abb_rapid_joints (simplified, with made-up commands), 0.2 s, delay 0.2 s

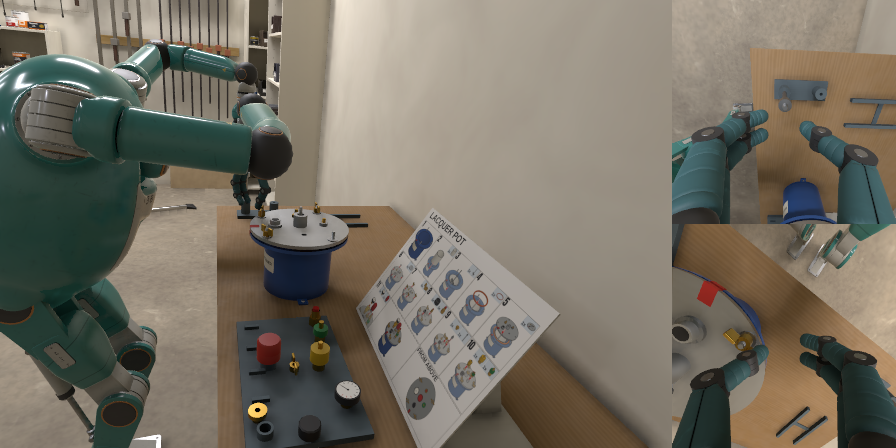R joints 99 30 -65 107 -95 98 148, 384 36 191, 1 0 -100, -62 79 -1, 34, tips 0 -26 146, 12 25 147, -12 25 147. L joints 94 108 -74 115 -75 83 28, 395 423 249, 1 0 -100, 100 -1 1, 34, tips 0 26 145, 12 -25 147, -12 -25 146. Torso joints 434. Base. Camera 296 -1024 561, 27 89 -37, 96 -26 9
T_ROB_R: MoveAbsJ [99.0,29.6,-65.2,106.5,-95.2,98.4,148.4], v10, fine, tool0;
T_ROB_R: g_MoveTo 34.1;
T_ROB_R: Set_thumb [0.0,-25.8,145.5];
T_ROB_R: Set_index [11.5,25.5,146.8];
T_ROB_R: Set_middle [-11.5,25.2,146.8];
T_ROB_L: MoveAbsJ [94.3,108.3,-74.4,115.3,-75.3,82.7,28.3], v10, fine, tool0;
T_ROB_L: g_MoveTo 34.2;
T_ROB_L: Set_thumb [0.0,26.1,145.4];
T_ROB_L: Set_index [11.5,-25.2,146.8];
T_ROB_L: Set_middle [-11.5,-25.1,146.1];
Set_torso [434.5];
Set_base [0.0,0.0,0.0];

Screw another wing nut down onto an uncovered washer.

T_ROB_R: MoveAbsJ [97.9,33.5,-64.6,104.9,-95.3,97.9,142.7], v150, fine, tool0;
T_ROB_R: g_MoveTo 32.4;
T_ROB_R: Set_thumb [0.0,-24.5,145.5];
T_ROB_R: Set_middle [-11.5,25.1,146.8];
T_ROB_L: g_MoveTo 34.0;
T_ROB_L: Set_thumb [0.0,25.8,145.5];
T_ROB_L: Set_index [11.5,-25.4,146.1];
T_ROB_L: Set_middle [-11.5,-25.4,146.2];
Set_base [0.1,0.0,0.0];
